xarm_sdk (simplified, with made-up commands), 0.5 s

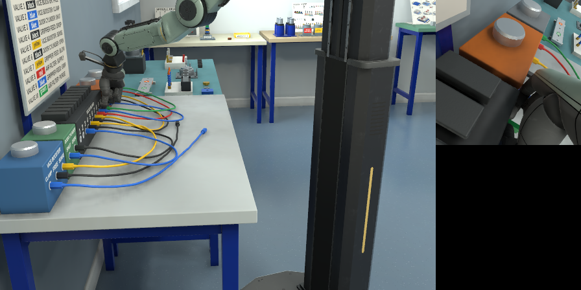R 544 -530 899, 23 17 -96, -24 -94 -23, 3, tips 22 39 129, 24 67 132, 8 54 75, -14 51 67. Base. Camera 667 1139 1357, -29 -89 -35, -95 32 -1
arm.set_servo_cartesian([543.9, -530.0, 899.0, -166.7, -10.1, -16.6])
arm.set_gripper_position(23)
arm.move_thumb(21.9, 38.7, 129.5)
arm.move_index(24.5, 67.3, 131.9)
arm.move_middle(8.2, 54.4, 75.3)
arm.move_ring(-13.7, 51.4, 67.3)
base.move(0.0, 0.0, 0.0)

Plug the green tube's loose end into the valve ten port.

arm.set_servo_cartesian([542.1, -530.1, 899.0, -166.7, -10.0, -16.5])
arm.set_gripper_position(80)
arm.move_thumb(21.8, 35.1, 128.8)
arm.move_index(23.3, 76.3, 130.8)
arm.move_middle(8.2, 52.1, 86.5)
arm.move_ring(-13.7, 48.0, 77.1)
base.move(-0.1, 0.0, 0.0)
